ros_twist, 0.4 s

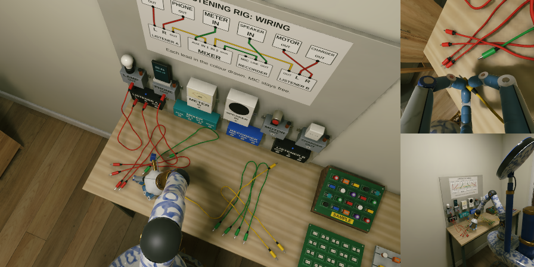R 400 206 38, -8 58 -81, 15 -80 -59, 8, tips 0 -11 130, 12 4 132, -12 5 132. Base. Camera 199 -93 1282, 35 13 -93, 38 -92 1

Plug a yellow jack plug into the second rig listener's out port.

twist: {linear: {x: 0.007, y: -0.018, z: 0.103}, angular: {x: 0.18, y: -0.06, z: -0.11}}
gripper: {position: 0.000}
thumb: {thumb_x: 0.000, thumb_y: 0.004, thumb_z: -0.001}
index: {index_x: -0.005, index_y: -0.001, index_z: -0.005}
middle: {middle_x: 0.005, middle_y: -0.003, middle_z: -0.005}
cmd_vel: {linear: {x: 0.000, y: 0.000}, angular: {z: 0.000}}
